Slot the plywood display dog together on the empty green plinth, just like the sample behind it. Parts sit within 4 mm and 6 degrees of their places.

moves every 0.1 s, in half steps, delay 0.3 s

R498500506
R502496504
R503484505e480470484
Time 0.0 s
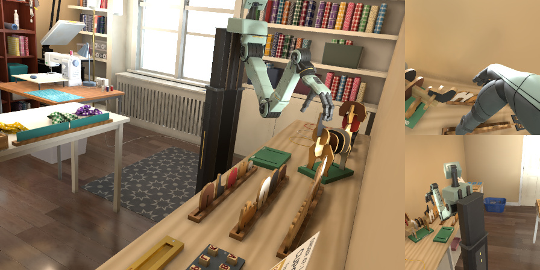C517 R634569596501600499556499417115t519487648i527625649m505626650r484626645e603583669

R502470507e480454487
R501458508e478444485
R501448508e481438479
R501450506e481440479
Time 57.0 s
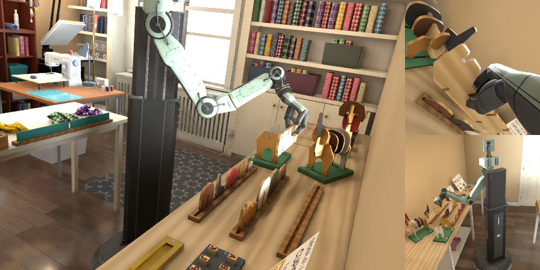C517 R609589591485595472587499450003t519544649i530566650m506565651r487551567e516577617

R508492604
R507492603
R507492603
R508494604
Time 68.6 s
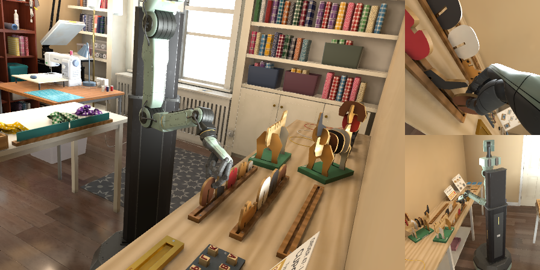C517 R523623518475587457587500450003t519544648i531566650m507566650r487549571e454598613

R532422536500486503500r500501498
R544432548500480503500
R553446558500476500500
R561458567501474498500
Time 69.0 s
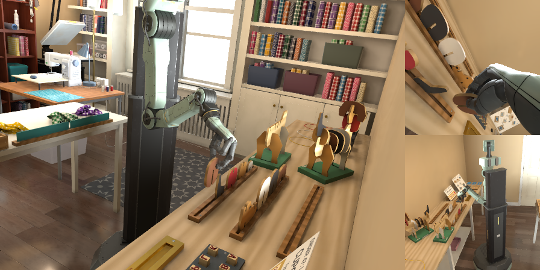C517 R527605522478587455589499455003t519544648i531566650m507566650r487550569e459597608

R563466571502472501500
R565468573502470501500
R566470571501470498500
R565470573501470498500
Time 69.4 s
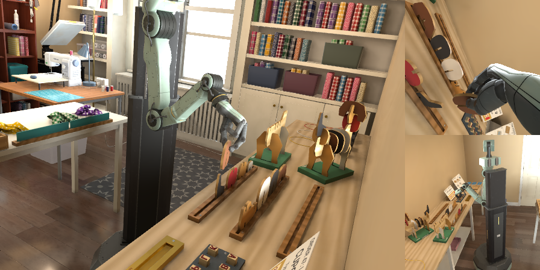C517 R539593535486586452596500472003t519544648i531566650m507566650r487551567e465597606

R565470575503470500500
R564470577503470500500
R561474577500470500500
R558476580500470500500
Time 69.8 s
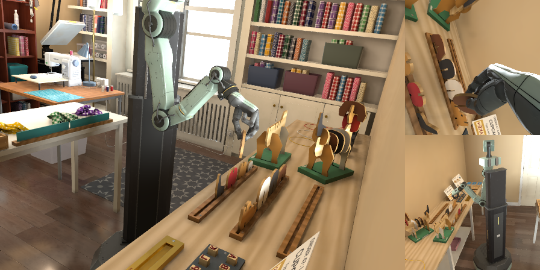C517 R553587551497586450600500494003t519544648i531566650m507566650r487551567e472596604

R556478584503470500500
R552480585503470500500
R549482586501468498500
R547484589501468498500
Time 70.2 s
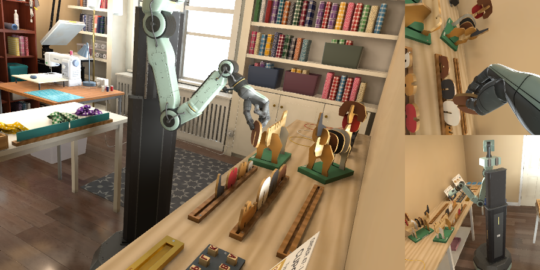C517 R567581569508586450599501517003t519544648i531566650m507566650r487551567e481594605

R543486591503470500500
R540488594503470500500
R537490594500470500500
R534492594500470500500
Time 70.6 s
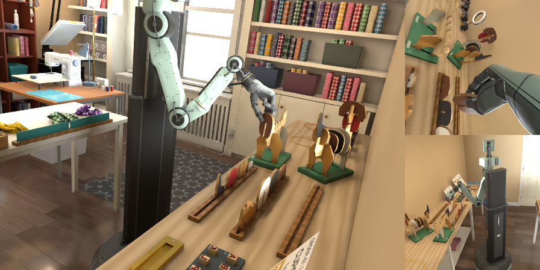C517 R578577588519587454592500539003t519544648i531566650m507566650r487551567e489591608

R532496595501470498500
R530496596503470500500
R528496597503470500500
R528496597501470498500
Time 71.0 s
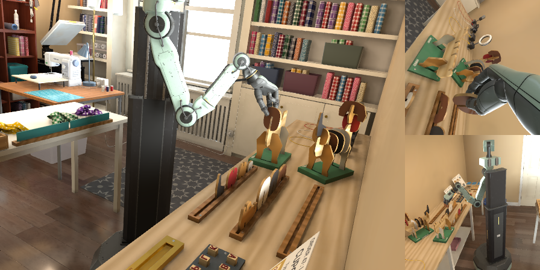C517 R586575609529587459581501559003t519544648i531566650m507566650r487551567e494589613

R529498595501470498500
R528496592503470500500
R527496588502472501500
R522504569500480500500
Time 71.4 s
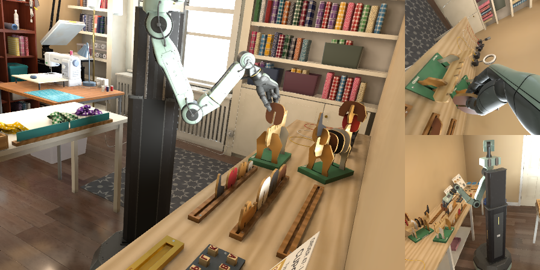C517 R592574631537587467566501575003t519544648i531566650m507566650r487551567e500587619

R513518544501488498500
R505518519501492498500
hold
Rt504524491i496488495m500487493r500501500
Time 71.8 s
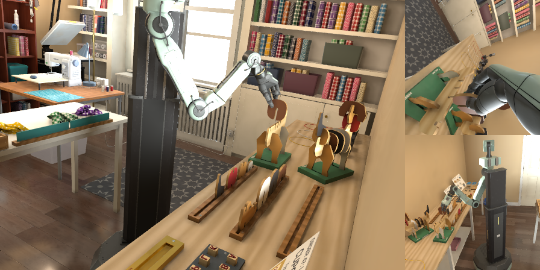C517 R598575649542587473552501586003t519544648i531566650m507566650r487551567e503584623

hold
hold
R502504501503500497500
R502508501505500494500
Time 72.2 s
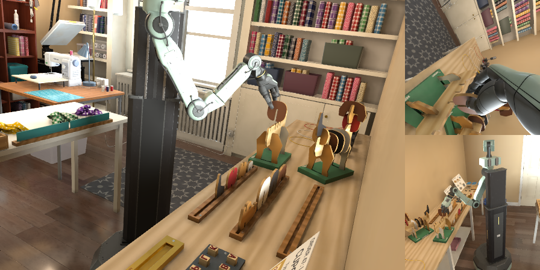C517 R598577650543587475550501587003t519544648i530566650m508566650r487551567e503585623

R501516498505500494500
R501524498
R500526500
R500524500
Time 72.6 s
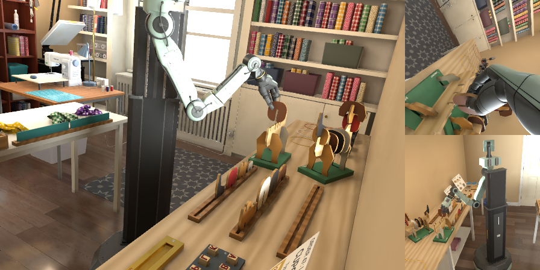C517 R599578650545586477550497587003t520544648i529566650m509566650r487552567e500586622

R500528500
R500536500
R498540499
R500540500
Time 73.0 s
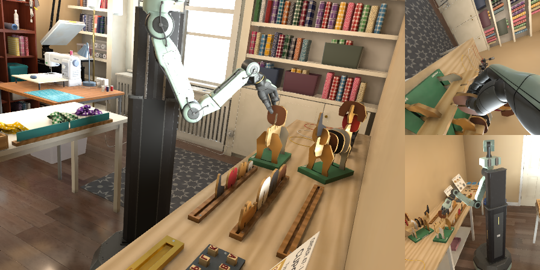C517 R599584650546586477550496587003t520544648i529566650m509566650r487552567e496588621

R500540500
R499536502
R500528500
R498522499
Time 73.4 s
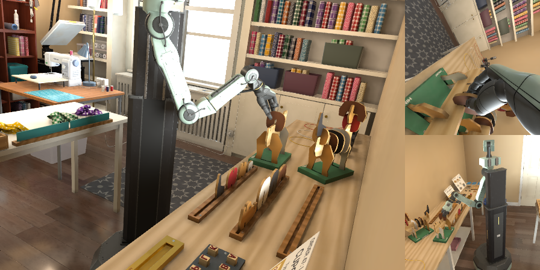C517 R599593650546586477550496587003t520544648i529566650m509566650r487552567e491590620

R498522499
R500528500
R500528500
R499524502
